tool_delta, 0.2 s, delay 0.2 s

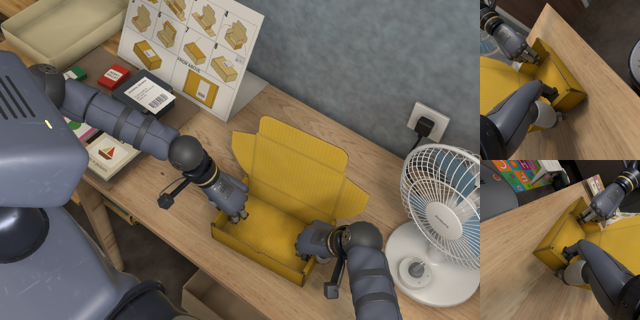R 176 1083 540, 23 96 14, -85 14 50, 4, tips 16 43 124, 23 63 125, 6 62 123, -10 44 54, -22 42 50. L -22 1086 659, 2 96 27, -83 -13 53, 4, tips 16 -39 124, 23 -59 124, 6 -58 123, -11 -43 54, -22 -42 51. Base. Camera 1116, 0 80 60, 100 -1 0

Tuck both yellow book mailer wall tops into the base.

R505502505498504500496t501520491i499492497m499493498r500499502l500500500 L501502504501503500496t501481492i499505498m500506498r501500502l501500501 B500500500
